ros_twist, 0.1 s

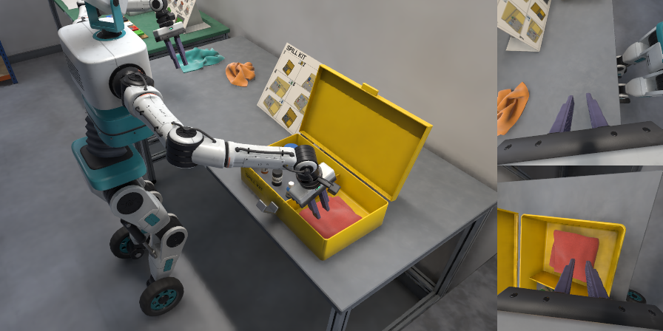R 388 -705 89, 35 0 -94, -94 -1 -35, 26. L 409 245 171, 8 -42 -90, -98 -18 0, 31. Base. Camera -257 -1285 994, 42 63 -65, 83 -56 -1

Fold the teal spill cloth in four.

right_twist: {linear: {x: -0.029, y: 0.054, z: 0.186}, angular: {x: -0.05, y: 0.41, z: 0.13}}
right_gripper: {position: 0.026}
left_twist: {linear: {x: 0.000, y: 0.000, z: 0.000}, angular: {x: 0.00, y: 0.00, z: 0.00}}
left_gripper: {position: 0.031}
cmd_vel: {linear: {x: 0.000, y: 0.000}, angular: {z: 0.00}}
